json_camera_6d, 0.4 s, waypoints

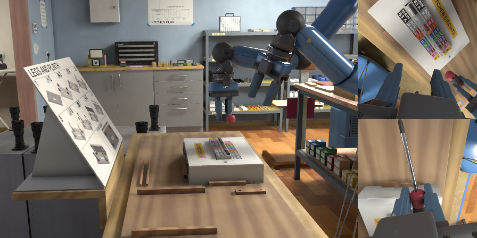R 158 -7 1421, 3 99 16, 98 -6 20, 24. L 238 -63 1180, -30 88 36, -62 -47 63, 48. Base. Camera 414, -1 -98 -20
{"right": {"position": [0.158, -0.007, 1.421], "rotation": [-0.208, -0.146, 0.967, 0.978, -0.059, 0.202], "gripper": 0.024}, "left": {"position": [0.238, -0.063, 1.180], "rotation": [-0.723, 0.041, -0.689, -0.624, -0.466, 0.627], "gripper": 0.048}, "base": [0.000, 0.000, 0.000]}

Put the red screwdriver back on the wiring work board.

{"right": {"position": [0.158, -0.004, 1.431], "rotation": [-0.149, -0.199, 0.969, 0.989, -0.051, 0.142], "gripper": 0.000}, "left": {"position": [0.240, -0.059, 1.162], "rotation": [-0.696, -0.094, -0.712, -0.647, -0.349, 0.678], "gripper": 0.048}, "base": [0.000, 0.000, 0.000]}
